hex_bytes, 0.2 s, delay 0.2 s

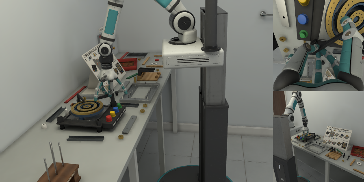R -201 616 1513, -4 100 -2, -48 0 87, 5, tips 0 -9 146, 89 -29 145, 7 9 146, -6 9 146, -89 -29 146. Base. Camera 735, -3 37 93, 100 8 0

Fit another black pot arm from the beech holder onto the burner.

80380783B800800800FFF800800800800800800800800800800800800800800800800800800
